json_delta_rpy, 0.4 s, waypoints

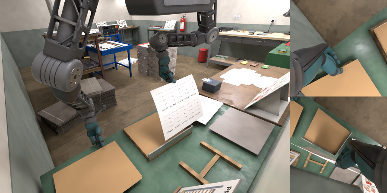R 9 -55 1134, -87 4 -49, 49 -13 -86, 0, tips 15 38 125, 16 52 126, 7 44 66, -10 42 59. L 137 334 854, -82 5 -56, -57 -5 82, 7, tips 15 -31 124, 15 -62 125, 6 -44 75, -10 -40 66. Base. Camera -438 484 1465, 67 -53 -51, -64 -77 -4

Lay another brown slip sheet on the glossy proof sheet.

{"right": {"position": {"x": 31.2, "y": 116.1, "z": -3.3}, "rotation": {"roll": 0.1, "pitch": -1.9, "yaw": -0.6}, "thumb": {"thumb_x": 0.1, "thumb_y": 9.8, "thumb_z": -3.2}, "index": {"index_x": 1.0, "index_y": -7.9, "index_z": -2.7}, "middle": {"middle_x": 0.0, "middle_y": 0.0, "middle_z": 0.5}, "ring": {"ring_x": 0.0, "ring_y": -0.4, "ring_z": 0.3}}, "left": {"position": {"x": -0.2, "y": -0.6, "z": 0.0}, "rotation": {"roll": -0.3, "pitch": 0.0, "yaw": 0.3}, "thumb": {"thumb_x": 0.1, "thumb_y": 0.1, "thumb_z": 0.0}, "index": {"index_x": -0.5, "index_y": -0.8, "index_z": 0.1}, "middle": {"middle_x": -0.1, "middle_y": 0.2, "middle_z": -0.1}, "ring": {"ring_x": -0.1, "ring_y": -0.4, "ring_z": -0.5}}}
